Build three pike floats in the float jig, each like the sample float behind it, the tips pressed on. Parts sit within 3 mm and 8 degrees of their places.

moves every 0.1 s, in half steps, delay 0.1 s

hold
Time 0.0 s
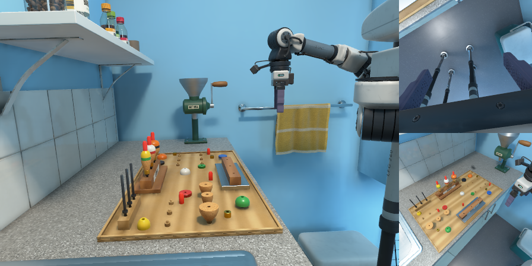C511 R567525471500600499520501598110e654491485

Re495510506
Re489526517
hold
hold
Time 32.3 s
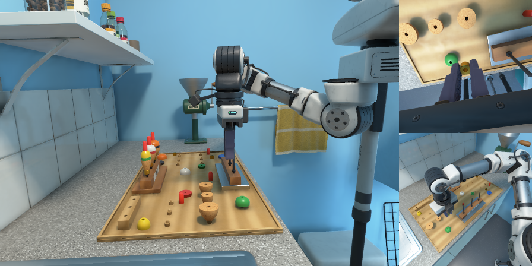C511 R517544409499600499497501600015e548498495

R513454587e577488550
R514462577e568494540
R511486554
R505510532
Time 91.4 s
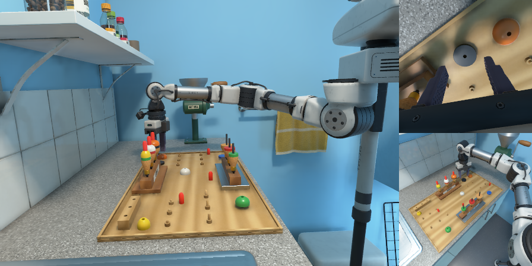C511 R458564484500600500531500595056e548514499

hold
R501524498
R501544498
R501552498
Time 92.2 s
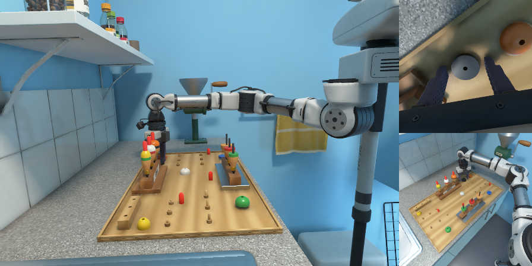C511 R458574484500600500531500595056e548518500

R500500500500500500478
hold
hold
hold
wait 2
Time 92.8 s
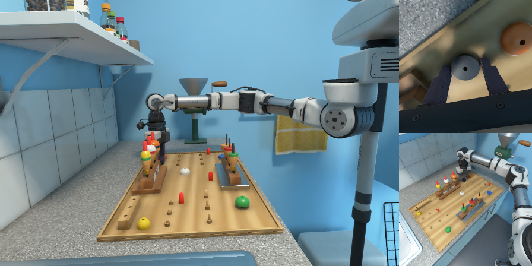C511 R458574484500600500531500595041e548518500

hold
hold
R508474496500498500490
R522448492500496500500
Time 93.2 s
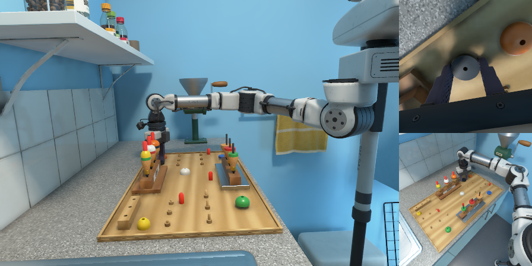C511 R458574484500600500531500595040e548518500

R548434481500492503500
R572440473500488500500
R587444467500486500500
R590448463498484499500
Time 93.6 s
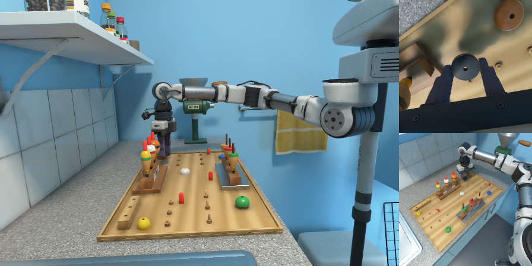C511 R467563480499600500526500597040e555512504

R590448463498484499500
R590448463500484497500
R591448465501484498500
R591450465500484500500
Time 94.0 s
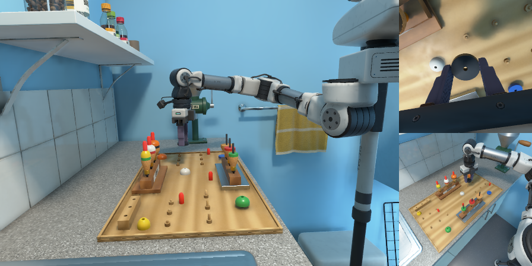C511 R485552473499600500515500599040e568507510

R591450465498484499500
R588450465500486497500
R583452466500486497500
R575460470498486499500
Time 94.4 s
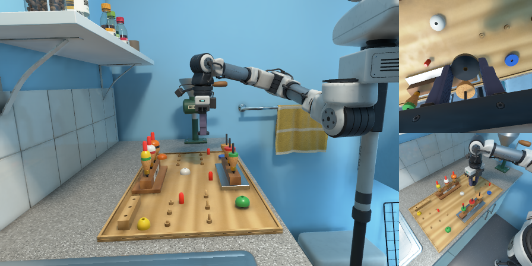C511 R506540465499600501503499600040e583501513

R556486478498490499500
R534508486498494499500
R513514493
hold
